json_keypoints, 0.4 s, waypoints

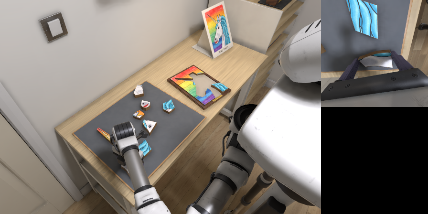R 555 236 33, 0 1 -100, -98 -20 0, 92. Base. Camera 188 458 842, 45 -49 -74, -74 -67 0
{"arm": {"points": [555.0, 235.3, 153.1, 610.1, 247.4, 33.3, 500.4, 224.7, 32.9]}, "base": [0.0, 0.0, 0.000]}

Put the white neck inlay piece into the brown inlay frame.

{"arm": {"points": [554.9, 235.3, 158.0, 604.4, 246.2, 38.2, 506.0, 225.8, 37.9]}, "base": [-0.1, -0.1, 0.000]}
